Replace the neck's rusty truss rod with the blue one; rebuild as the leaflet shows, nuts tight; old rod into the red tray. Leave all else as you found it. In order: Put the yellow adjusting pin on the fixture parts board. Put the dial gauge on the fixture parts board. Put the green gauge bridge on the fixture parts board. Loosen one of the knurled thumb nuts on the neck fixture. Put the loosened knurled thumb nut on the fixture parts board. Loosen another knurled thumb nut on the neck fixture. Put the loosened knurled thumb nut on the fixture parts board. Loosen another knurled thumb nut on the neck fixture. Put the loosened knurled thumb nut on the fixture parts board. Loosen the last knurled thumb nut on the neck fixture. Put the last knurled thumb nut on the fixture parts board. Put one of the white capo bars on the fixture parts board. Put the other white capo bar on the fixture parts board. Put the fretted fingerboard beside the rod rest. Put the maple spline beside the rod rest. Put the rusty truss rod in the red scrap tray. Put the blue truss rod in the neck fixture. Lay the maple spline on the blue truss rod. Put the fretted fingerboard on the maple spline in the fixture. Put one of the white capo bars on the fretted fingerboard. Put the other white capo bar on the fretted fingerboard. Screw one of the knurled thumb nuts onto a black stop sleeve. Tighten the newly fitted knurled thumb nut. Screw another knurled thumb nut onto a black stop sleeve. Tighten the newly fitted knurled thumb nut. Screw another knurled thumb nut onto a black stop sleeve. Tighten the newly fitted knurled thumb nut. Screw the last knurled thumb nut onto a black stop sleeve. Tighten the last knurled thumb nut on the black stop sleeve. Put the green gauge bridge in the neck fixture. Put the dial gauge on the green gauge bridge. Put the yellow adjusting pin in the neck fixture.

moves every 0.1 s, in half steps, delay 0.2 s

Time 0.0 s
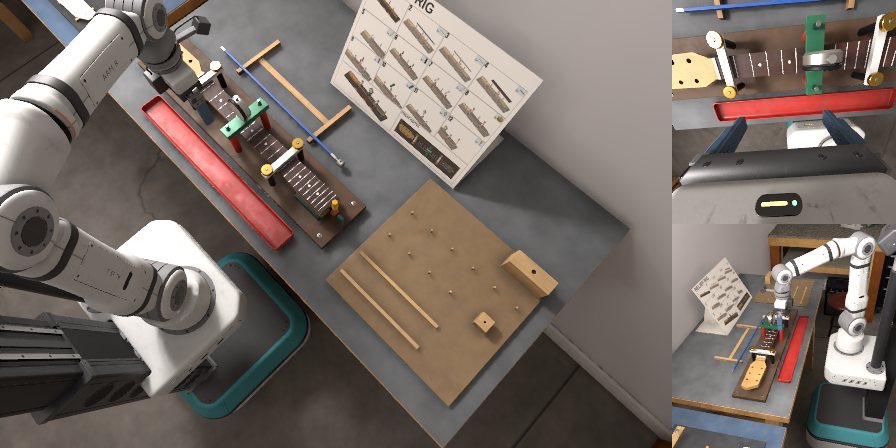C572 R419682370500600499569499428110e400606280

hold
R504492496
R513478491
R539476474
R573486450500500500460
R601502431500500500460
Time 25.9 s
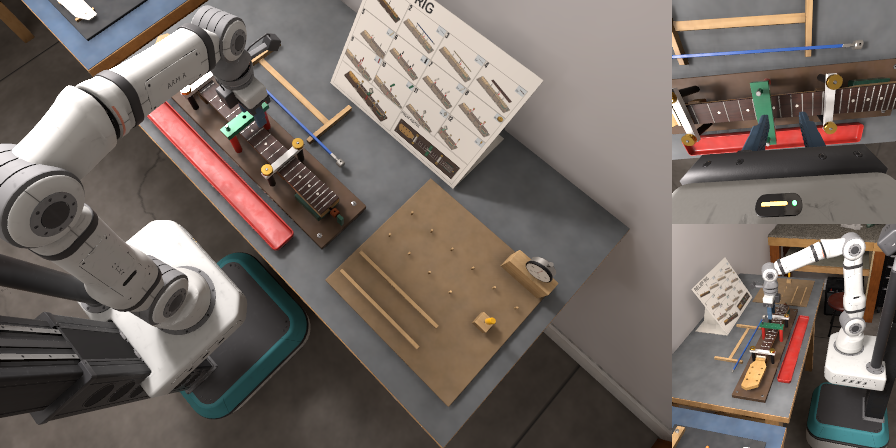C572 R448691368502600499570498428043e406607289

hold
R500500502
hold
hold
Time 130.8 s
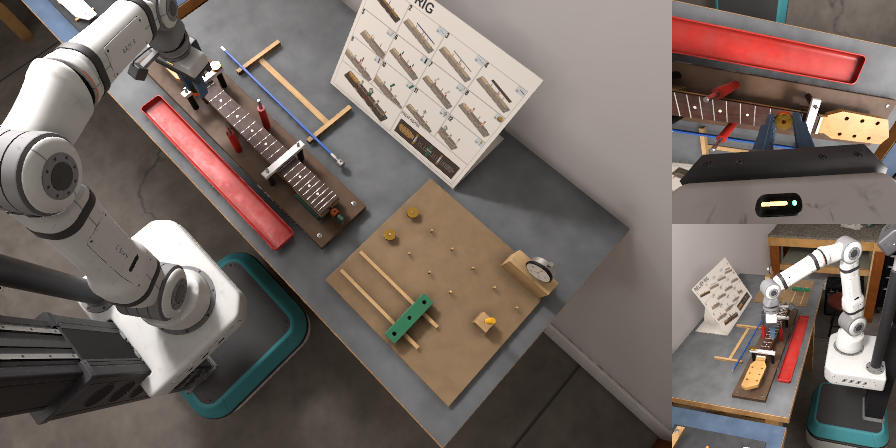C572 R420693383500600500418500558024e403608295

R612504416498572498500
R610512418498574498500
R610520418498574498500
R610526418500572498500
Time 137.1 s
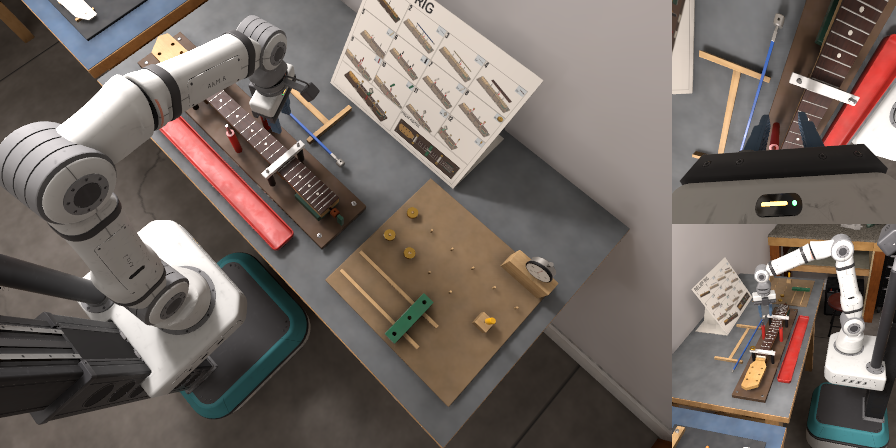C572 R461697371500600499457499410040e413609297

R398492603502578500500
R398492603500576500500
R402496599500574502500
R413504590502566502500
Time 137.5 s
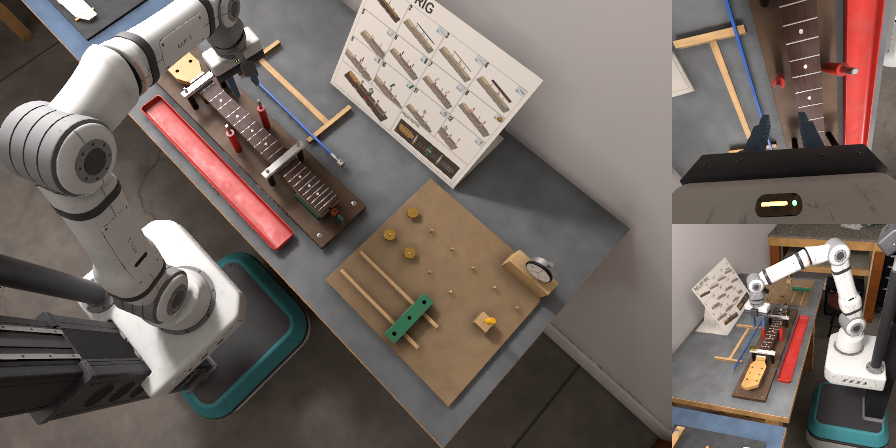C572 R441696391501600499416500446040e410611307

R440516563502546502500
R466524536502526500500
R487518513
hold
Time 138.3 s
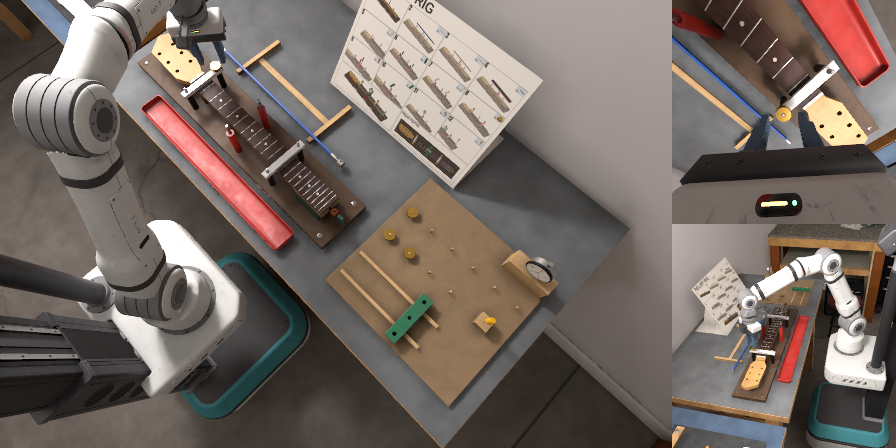C572 R422698410500600500400500492040e407616321

R502520500
R500526500
R500522502
R500516500
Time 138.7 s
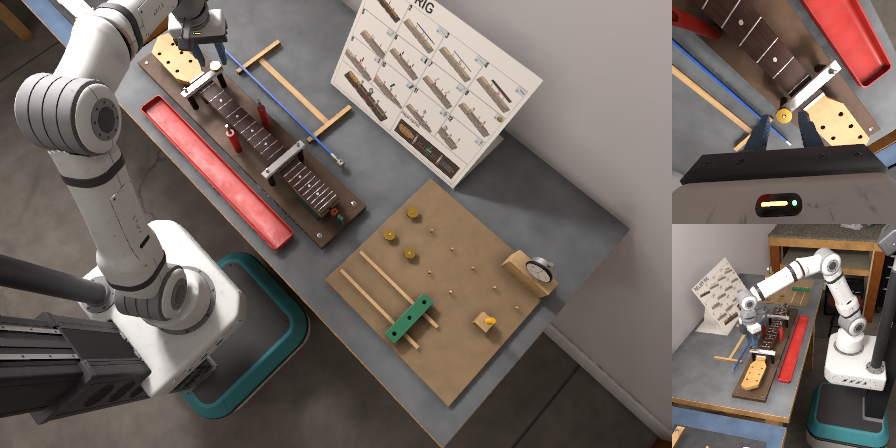C572 R422701410500600499400500492040e407617322

R500510500
hold
hold
R500500500500500500460
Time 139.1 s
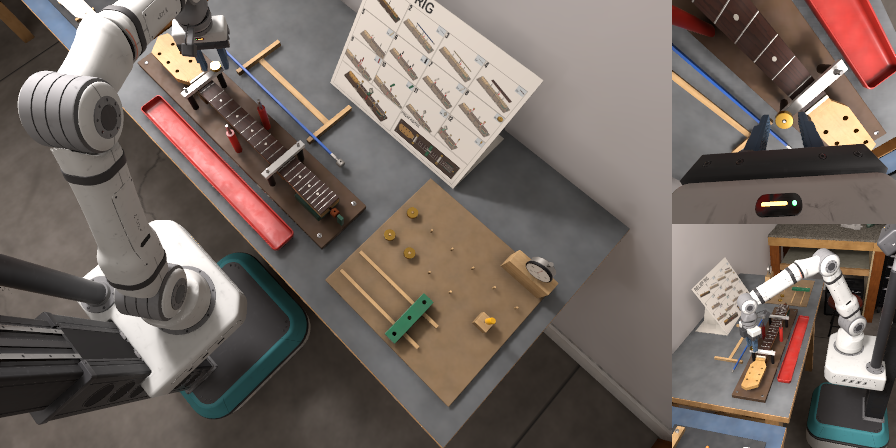C572 R422704410500600499400500492040e407617323

hold
R500502500
hold
hold
hold
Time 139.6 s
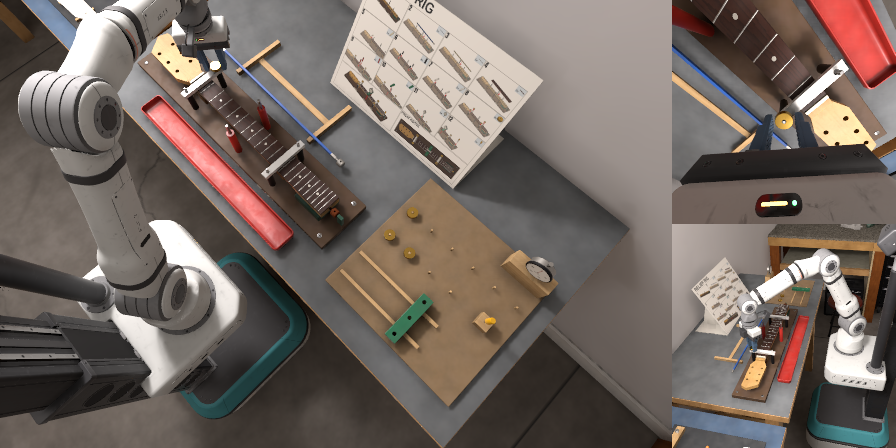C572 R422705410500600499400500492026e407617323

hold
hold
R500500500500450500500
R500500500500402500500
R500500500500376500500
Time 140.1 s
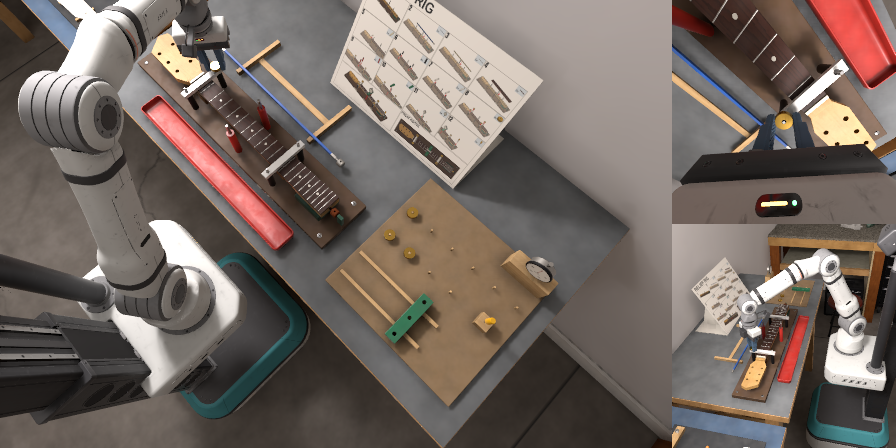C572 R422705410500600499401500490024e407617323

R500500500500374500500
R500500500500374500500
R502500500500374500500
R502500500500374500500
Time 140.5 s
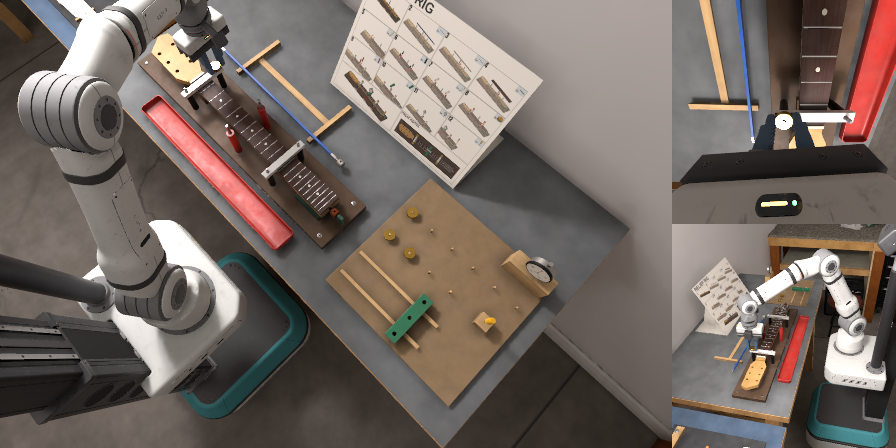C572 R422705410500600499443499418024e407617323

R502500500500374500500
R502500502500374500500
R502500502500374500500
R502500502500374500500
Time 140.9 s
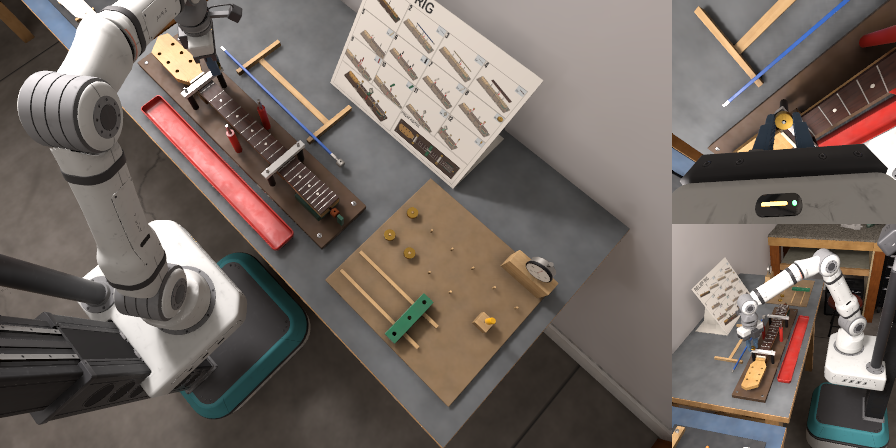C572 R422704410500600499528499404024e407617323

R500500502500374500500
R500500502500374500500
R500500502500374500500
R500500502500374502500
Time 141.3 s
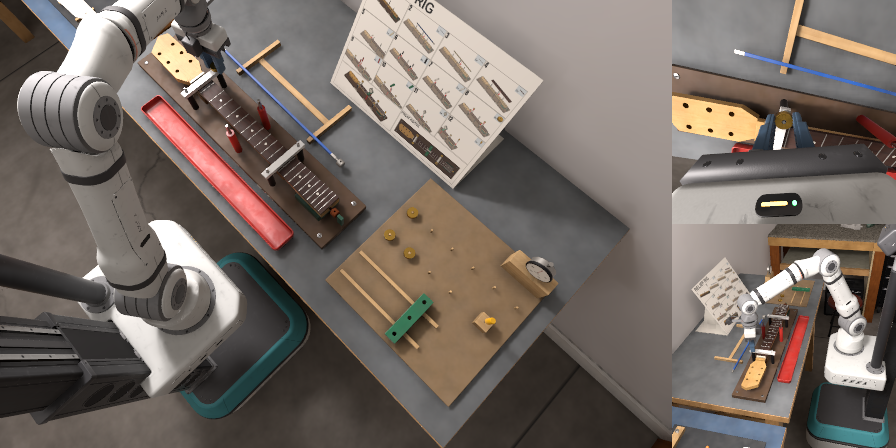C572 R422704410500600499592499462024e407617323

R500500502500374502500
R500500502500374502500
R500500502500374500500
R500500502500374500500
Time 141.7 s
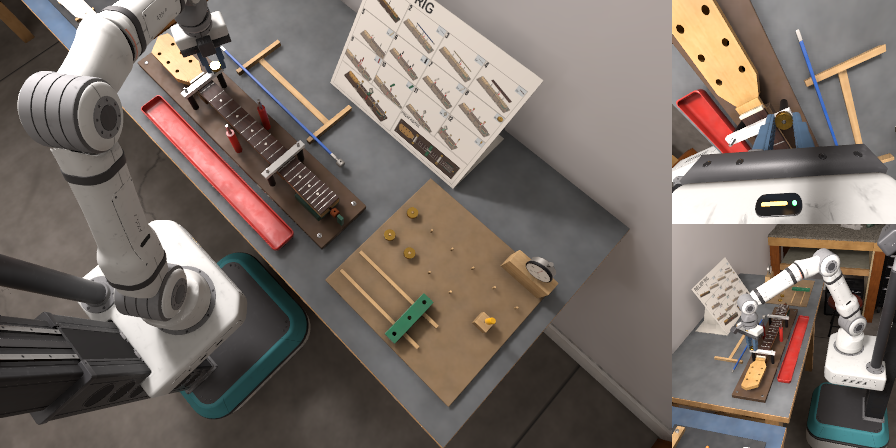C572 R422704410500600499588500548024e407617323

R498500502500374500500
R498500502500372502500
R498500502500372502500
R498500502500374500500
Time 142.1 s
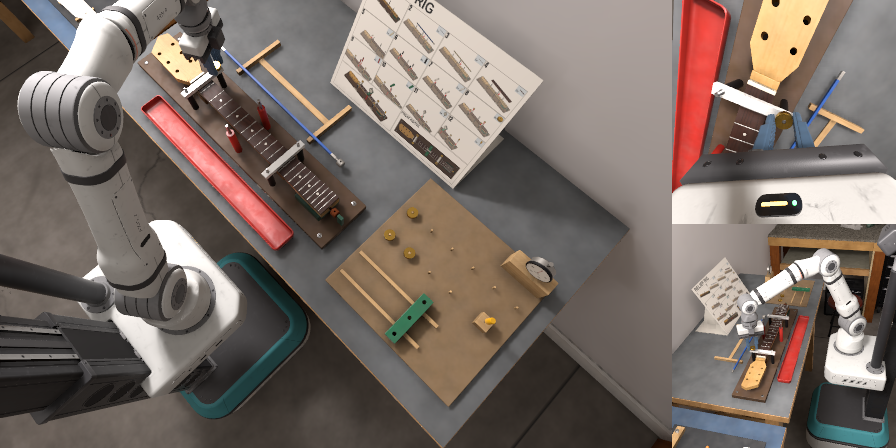C572 R422704410500600499517501598024e407617323

R498500500500374500500
R498500500500374500500
R500500500500382500510
R500500500500422500508
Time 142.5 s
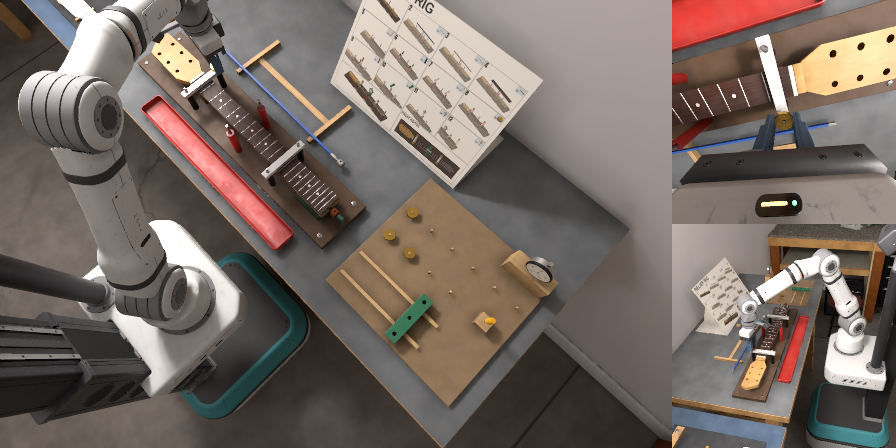C572 R422704410500600499434501575024e407617323

R500500500500474500500
R500500500500542500500
R500500500500594500500
R500498500500620500500
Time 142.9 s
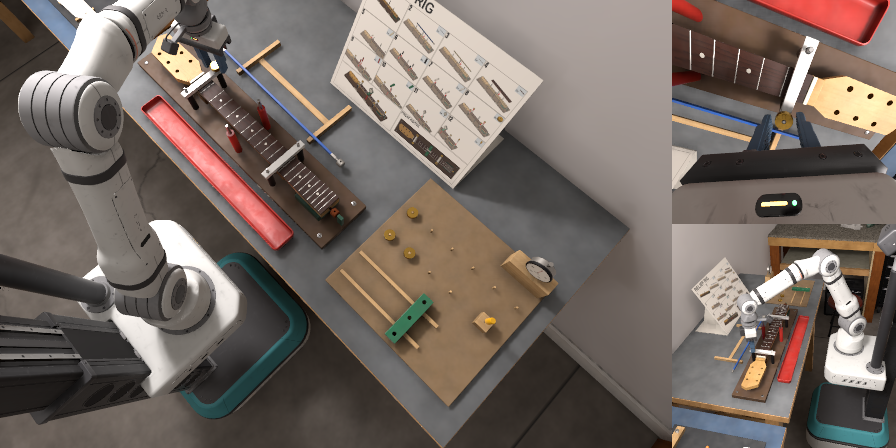C572 R422704410500600499409501542034e407617323

R500498500500626500500
R500500500500628500500
R500500500500628500500
R500500500500626500500
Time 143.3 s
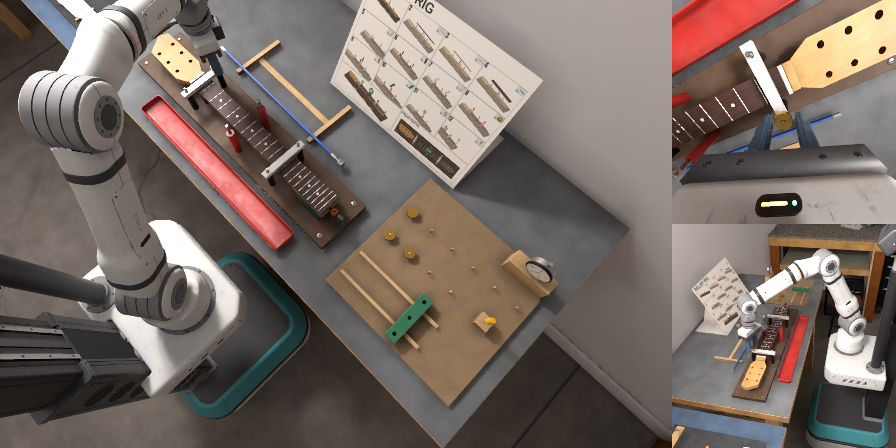C572 R422704410500600499470501595032e407617323

R500500500500626500500
R500500498500626500500
R500500500500626500500
R500498500500626500500
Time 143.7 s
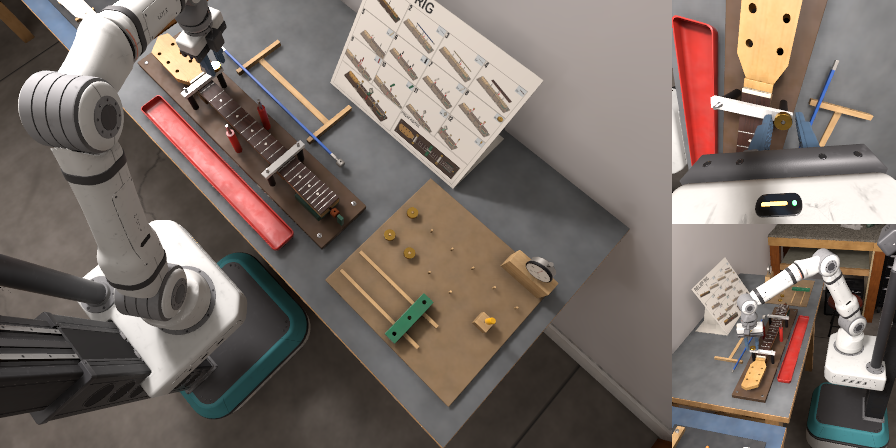C572 R422704410500600499556501583032e407617323

R500498500500626500500
R500500500500626500500
R500500500500628500500
R500500500500628500500
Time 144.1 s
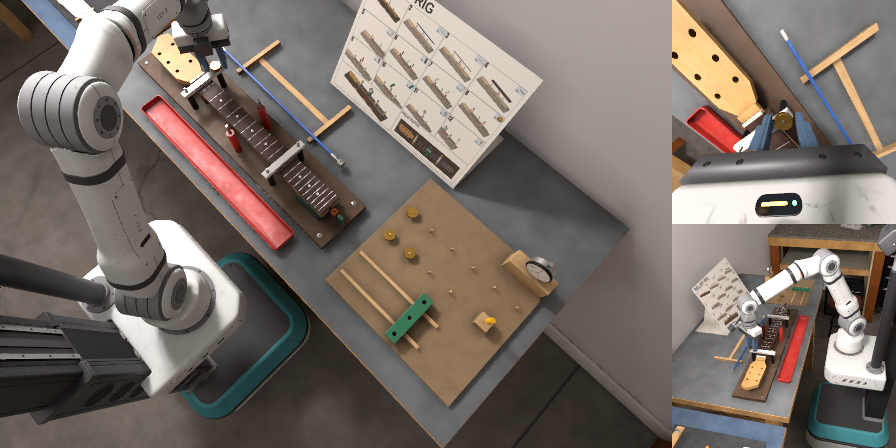C572 R422704410500600500600500508032e407617323

R500500498500626500500
R498500498500626502500
R500500500500626502500
R500498500500626500500
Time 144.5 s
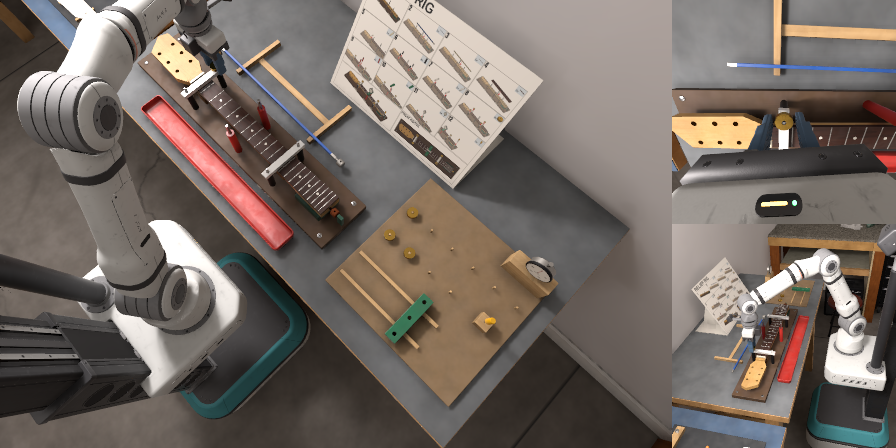C572 R422704410500600499568499427032e407617323

R500498500500626500500
R498500500500626500500
R500500500500628500500
R500500500500626500500
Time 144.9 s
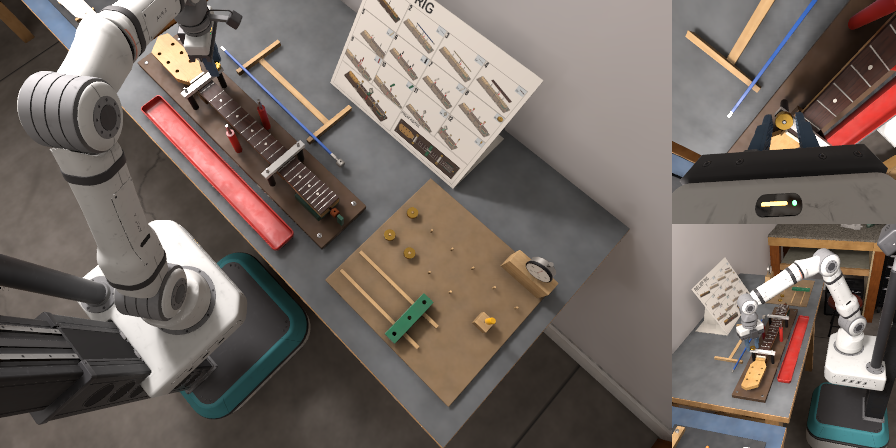C572 R422704410500600500486500401032e407617323

R500500500500618500468
R500500500500578500500
R500500500500526500500
R500498500500458500500
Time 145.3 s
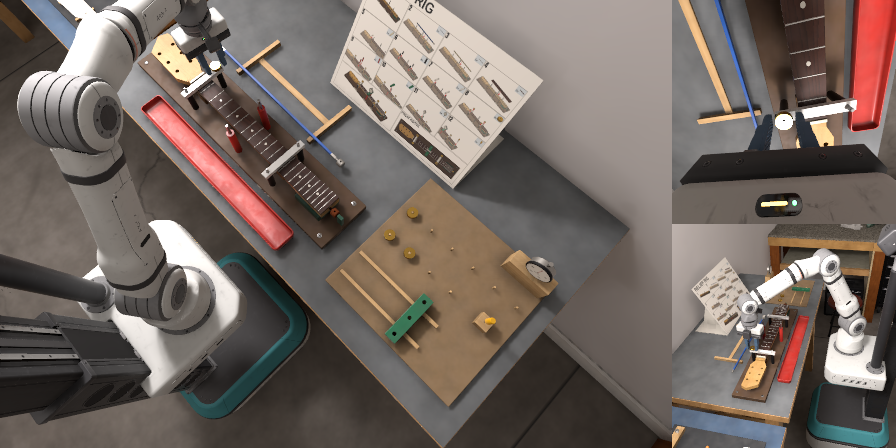C572 R422704410500600499416500445032e407617323

R500498500500406500500
R502498500500380500500
R502498500500374500500
R502498500500374500500
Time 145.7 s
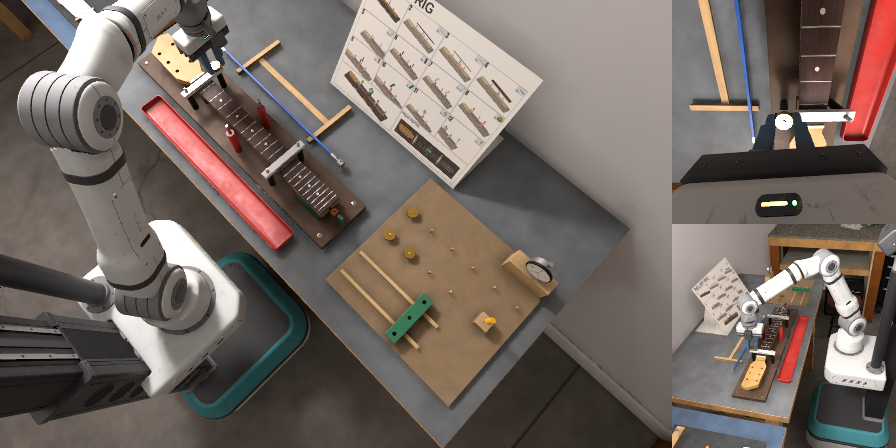C572 R422704410500600499442499419024e407617323

R502498500500374500500
R502498502500372500500
R502498502500372500500
R502498502500374500500
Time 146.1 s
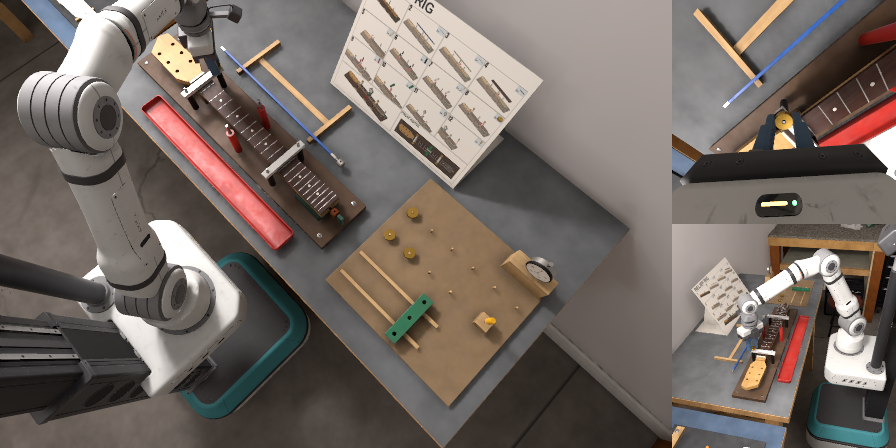C572 R422704410500600499527499404024e407617323

R502498502500374500500
R500498502500374500500
R500498502500374500500
R500498502500374500500
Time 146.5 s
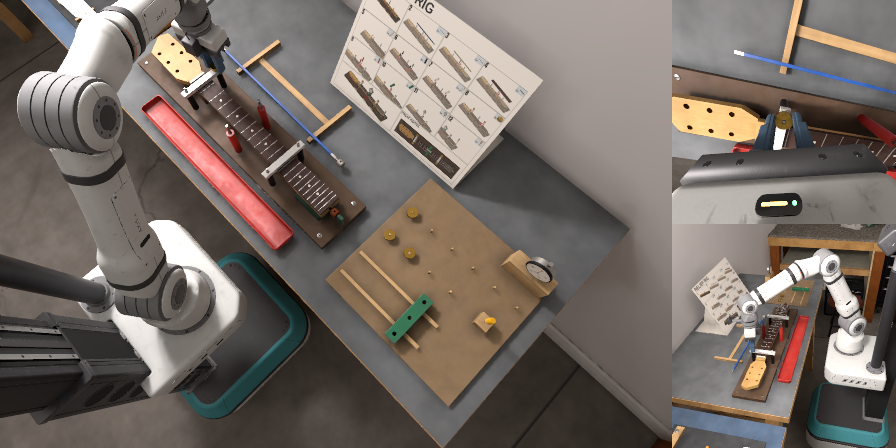C572 R422704410500600499592499461024e407617323

R500498502500372500500
R500498502500372500500
R500498502500374500500
R498498502500374500500
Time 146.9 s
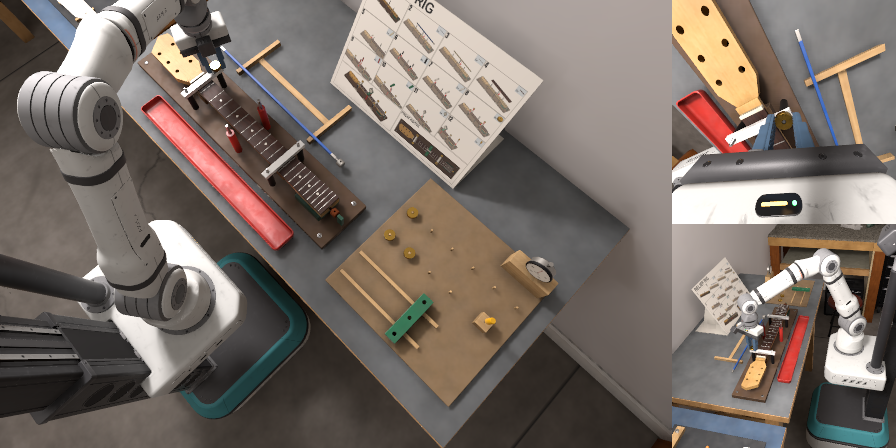C572 R422704410500600499588500548024e407617323

R498498502500374500500
R498498502500372500500
R498498502500372500500
R498498502500374500500
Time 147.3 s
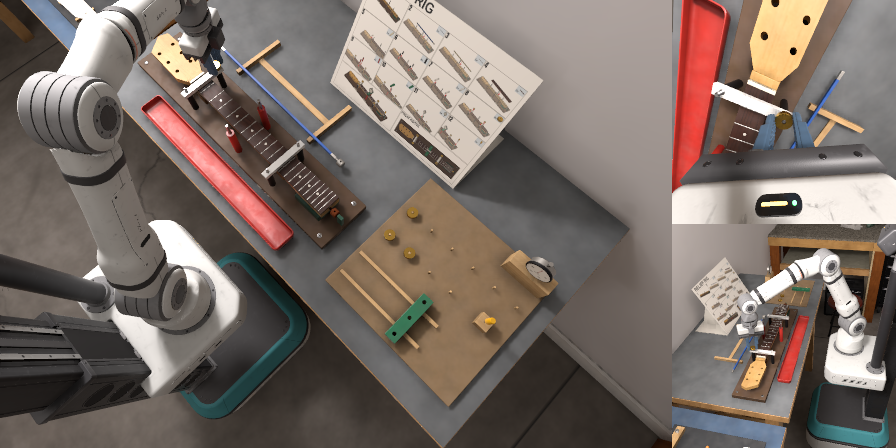C572 R422704410500600500518500598024e407617323

R498498500500374500500
R498498500500374500500
R498498500500382500500
R500498500500422500500
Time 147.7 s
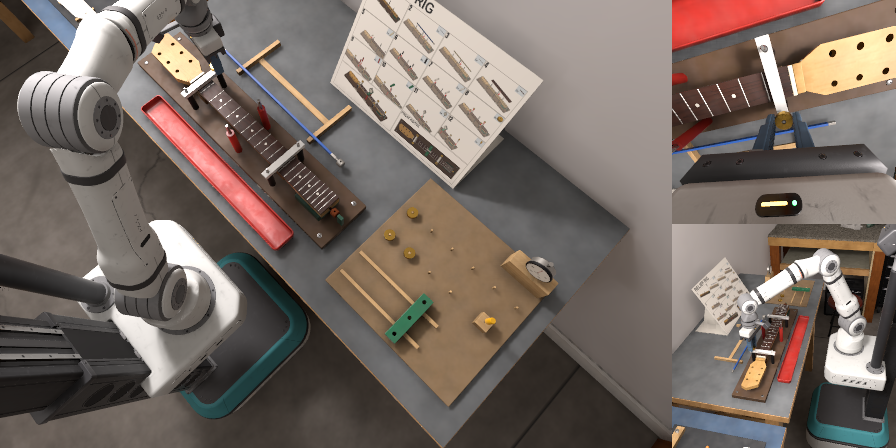C572 R422704410500600500434500575024e407617323

hold
hold
hold
hold
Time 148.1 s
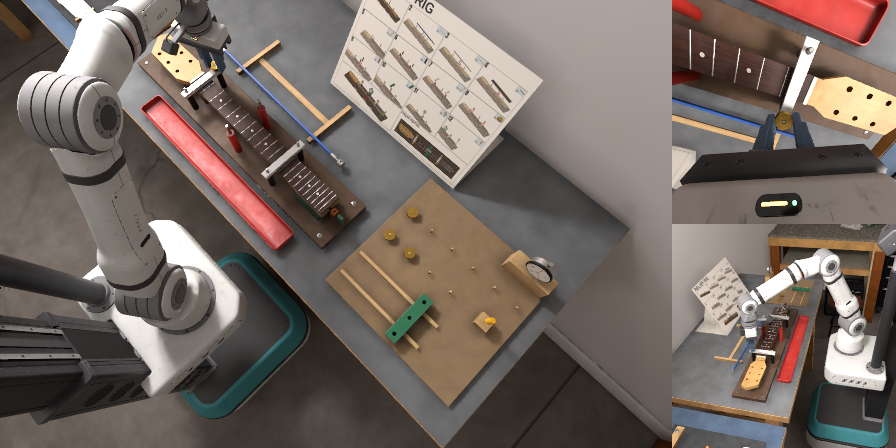C572 R422704410500600500408500539024e407617323

hold
hold
R500496500
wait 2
R500496500500498500510
R500496500500504500508
R500496500500546500500
R500500498498594500500
R500502500498620500500
R500502500500626500500
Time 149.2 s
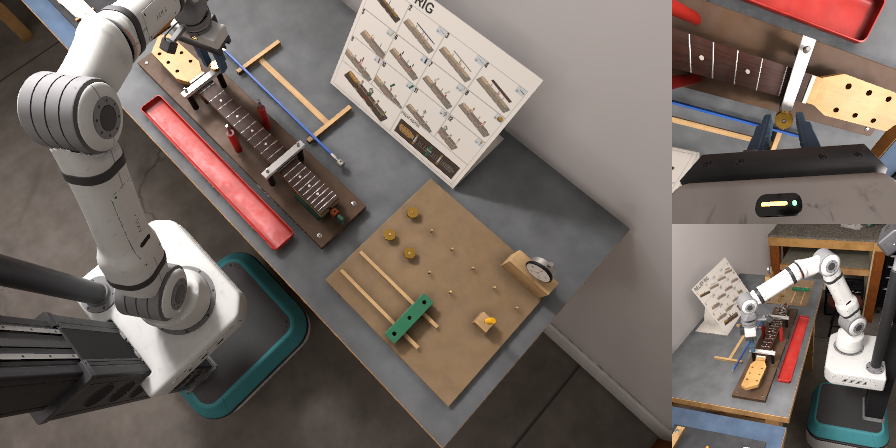C572 R422704410500600500413500549032e407617323

R500500500500628500500
R500500498500628500500
R500500500500626500500
R500500500500626500500
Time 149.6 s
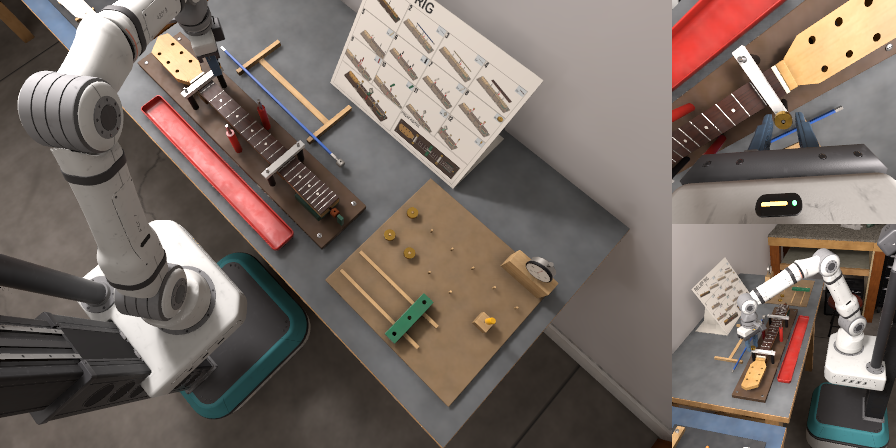C572 R422704410500600499481501598032e407617323

R500498500500626500500
R500498500500626500500
R500500500500626500500
R500500500500626500500
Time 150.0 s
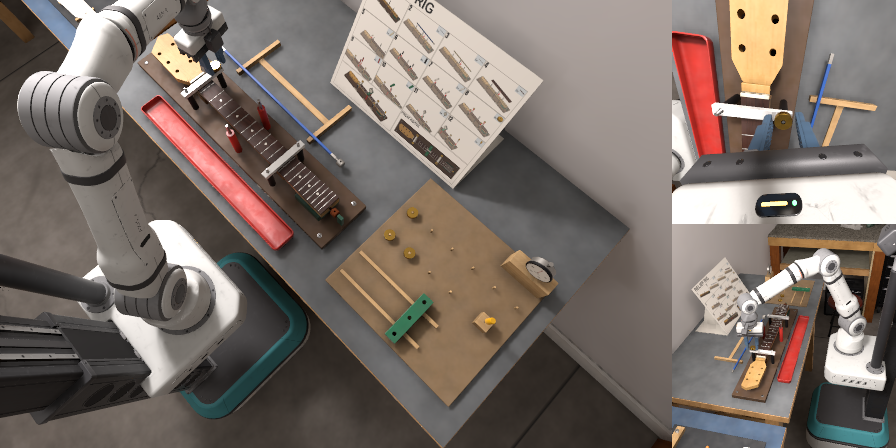C572 R422704410500600500565500576032e407617323

R500500500500626500500
R500500500500626500500
R500500500500628502500
R500500498500628502500
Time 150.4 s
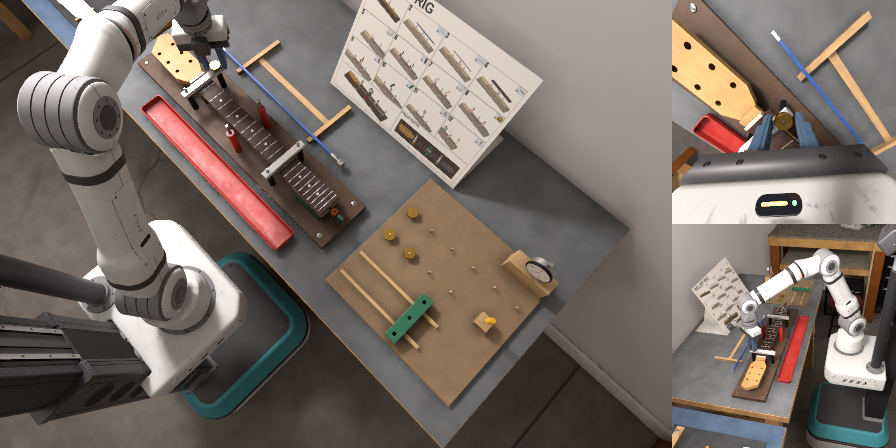C572 R422704410500600500600500497032e407617323

R500498498500626500500
R498498500500626500500
R498500502500626500500
R500500500500626500500
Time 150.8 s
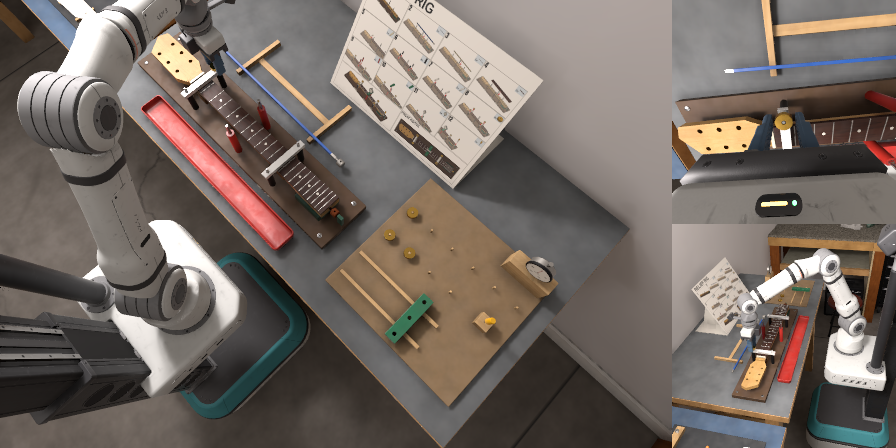C572 R422704410500600499560499420032e407617323

R500500500500626500500
R500500498500626500500
R500500500500626500500
R500500500500620500468
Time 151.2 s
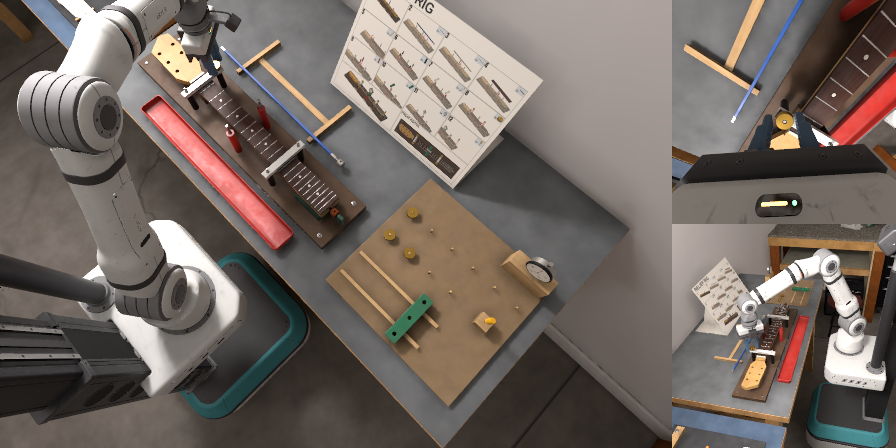C572 R422704410500600499475499403032e407617323

R500498500500580500500
R500500500500526500500
R500500500500458500500
R502500500502406500500
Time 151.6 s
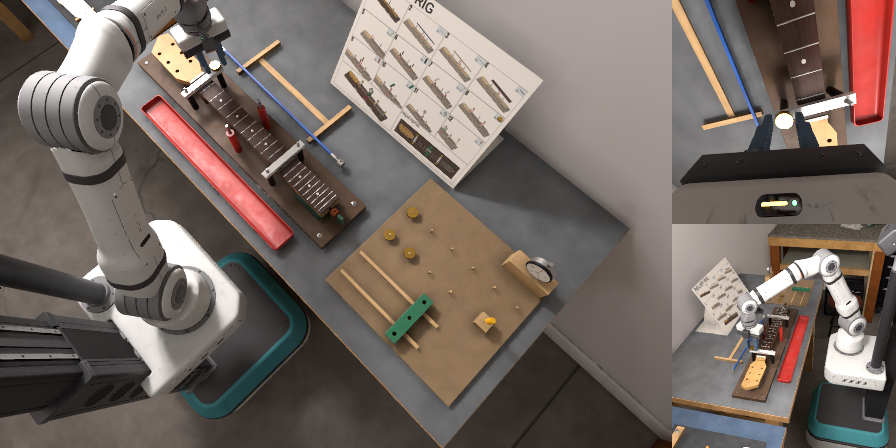C572 R422704410500600499414500449028e407617323

R502500500502378500500
R502500500500372500500
R502500500500372500500
R502500500500374500500
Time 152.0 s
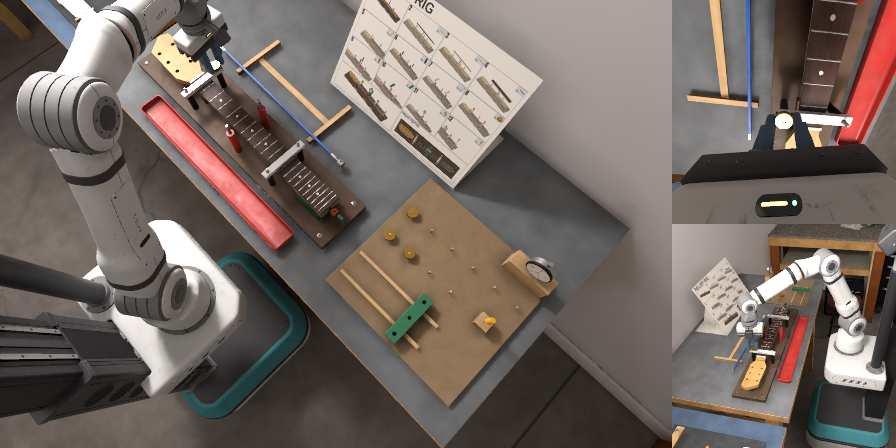C572 R422704410500600500451500413024e407617323

R502500502500374500500
R502500502500372500500
R502500502500372500500
R502500502502374500500
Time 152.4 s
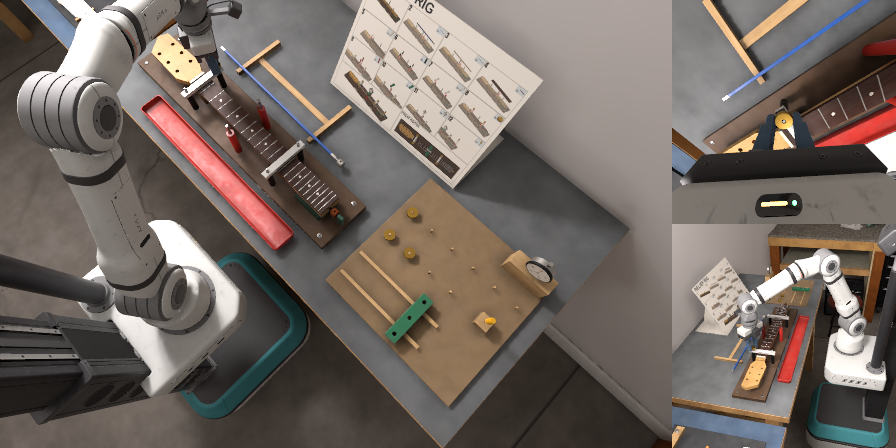C572 R422704410500600499537499407024e407617323

R502500502502374500500
R500500502502372500500
R500500502502372500500
R500500502502372500500
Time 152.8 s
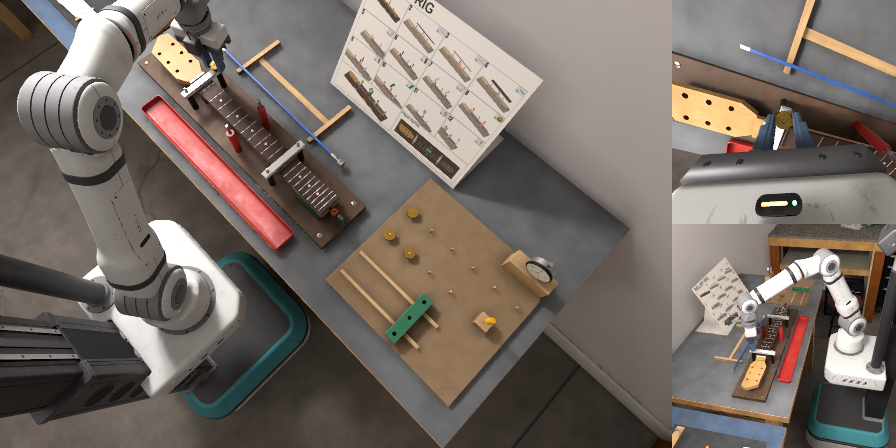C572 R422704410500600499596500471024e407617323

R500500502500374500500
R500500502500374500500
R500500502500374500500
R500500502500372500500
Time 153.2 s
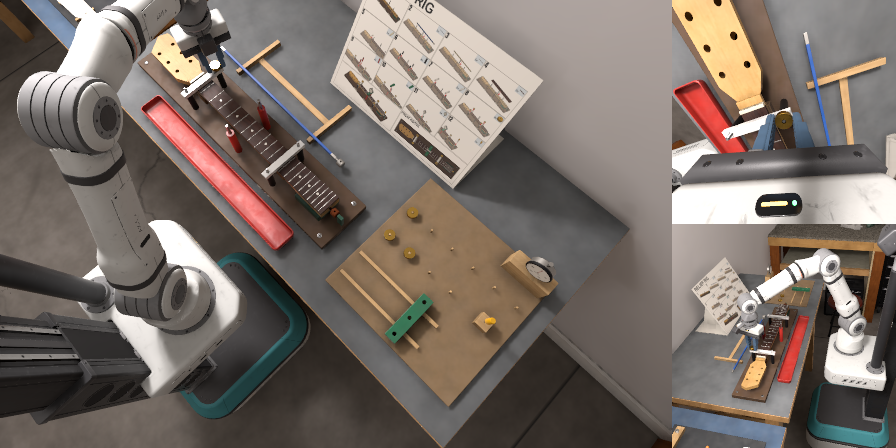C572 R422704410500600499582500557024e407617323

R500500502500372502500
R500500502500374502500
R500500502500374500500
R500500500500374500500
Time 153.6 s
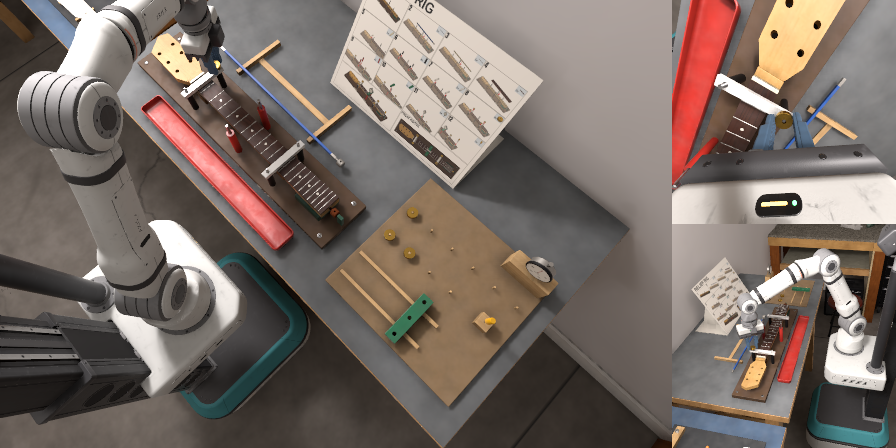C572 R422704410500600499506501600024e407617323

R500500500500374500500
R500500500500382500510
R500500500500420500508
R500500500500472500500
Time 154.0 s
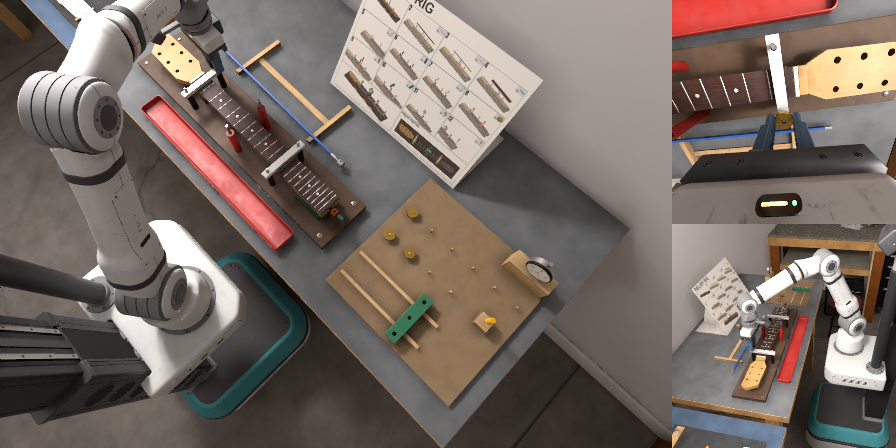C572 R422704410500600499426501567024e407617323

R500500500500542500500
R500500500500594500500
R500498500500622500500
R500498500500626500500
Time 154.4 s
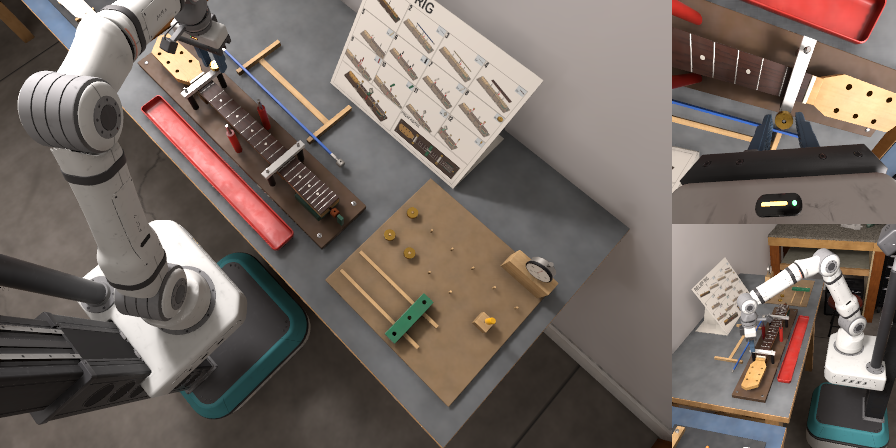C572 R422704410500600499413501548032e407617323

R500500500500626500500
R500500500500626500500
R500500500500628500500
R500500498500628500500
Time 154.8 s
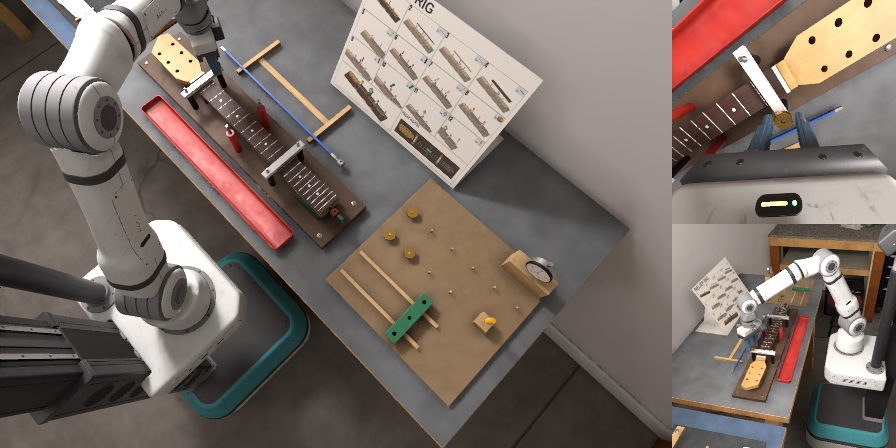C572 R422704410500600499481501598032e407617323

R500500498500626500500
R500498500500626500500
R500498500500626500500
R500500500500626500500
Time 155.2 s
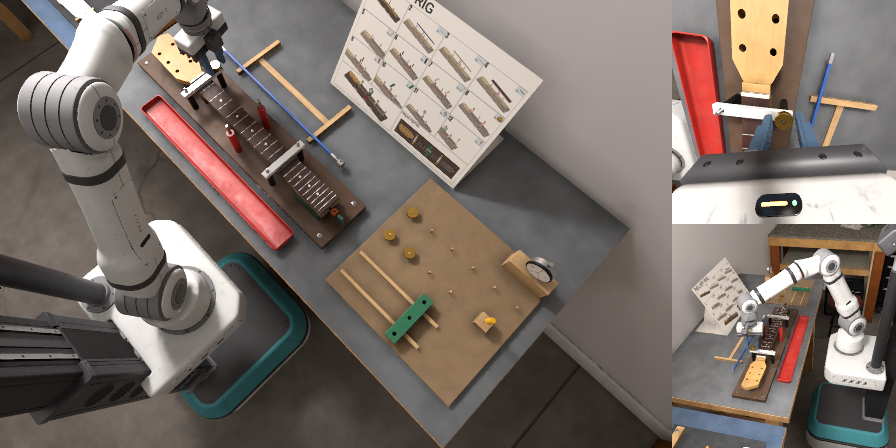C572 R422704410500600499565500576032e407617322

R500500500500626500500
R500500500500626500500
R500500500500626500500
R500500500500628500500
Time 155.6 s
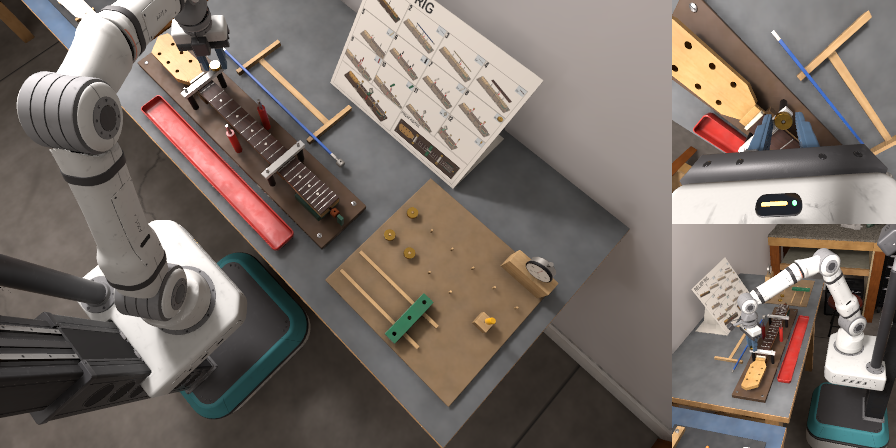C572 R422704410500600500600500497032e407617322

R500500500500628502500
R500500500500626502500
R500498500500626500500
R498498500500626500500
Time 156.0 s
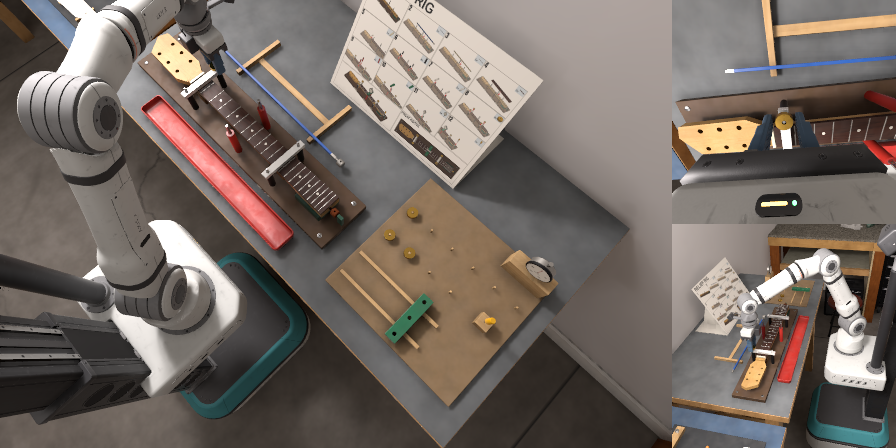C572 R422704410500600499560499420032e407617323

R498500500500626500500
R500500500500626500500
R500500500500626500500
R500500500500620500468
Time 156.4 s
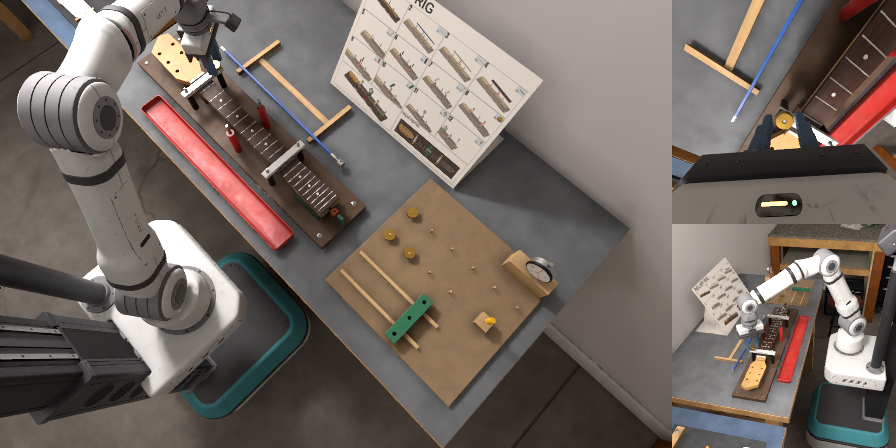C572 R422704410500600499475499403032e407617323

R500500498500580500500
R500500500500534500500
hold
hold
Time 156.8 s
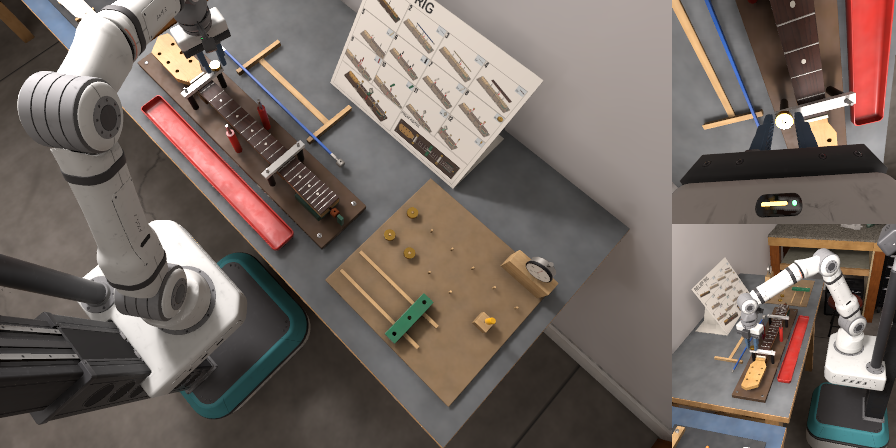C572 R422704410500600499414500449026e407617323

R502500500500500500500
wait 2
R500498500500450500500
R500498500500400500500
R502498500500376500500
